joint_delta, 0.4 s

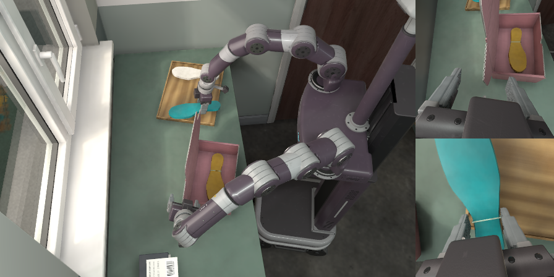R joints -3 54 24 68 5 26 -21, 561 -157 87, 13 4 -99, 33 -95 0, 55. L joints 39 73 -10 58 -138 -85 31, 541 383 254, 19 -71 -68, -96 0 -26, 80. Torso joints 804. Base. Camera 385 894 1541, 7 -52 -85, -99 -15 0

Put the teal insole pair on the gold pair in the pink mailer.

R491430539563559484282490 L500499500501500501500500 B500500500
